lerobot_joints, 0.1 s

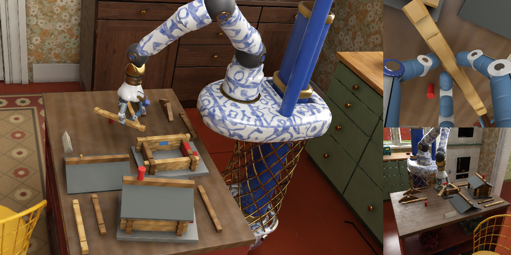R joints -34 44 -43 114 55 39 -35, 500 15 121, 8 6 -99, 98 -17 7, 21, tips 0 -18 145, 18 10 147, -15 7 145. Torso joints 546. Base. Camera 876 1330 1077, -36 -74 -57, -93 32 17
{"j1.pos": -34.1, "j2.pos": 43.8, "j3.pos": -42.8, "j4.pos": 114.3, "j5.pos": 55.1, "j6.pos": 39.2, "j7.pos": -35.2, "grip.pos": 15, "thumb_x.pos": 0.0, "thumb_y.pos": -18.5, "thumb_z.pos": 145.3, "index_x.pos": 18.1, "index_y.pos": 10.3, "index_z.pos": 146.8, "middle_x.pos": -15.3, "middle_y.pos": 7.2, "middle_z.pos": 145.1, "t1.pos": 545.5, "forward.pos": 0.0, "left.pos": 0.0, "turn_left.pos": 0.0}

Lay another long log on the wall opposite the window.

{"j1.pos": -40.4, "j2.pos": 38.4, "j3.pos": -40.3, "j4.pos": 121.4, "j5.pos": 52.3, "j6.pos": 35.5, "j7.pos": -40.1, "grip.pos": 5, "thumb_x.pos": 0.0, "thumb_y.pos": -17.2, "thumb_z.pos": 144.9, "index_x.pos": 11.6, "index_y.pos": 6.3, "index_z.pos": 144.0, "middle_x.pos": -11.8, "middle_y.pos": 7.3, "middle_z.pos": 143.9, "t1.pos": 545.6, "forward.pos": 0.1, "left.pos": -0.1, "turn_left.pos": 0.0}
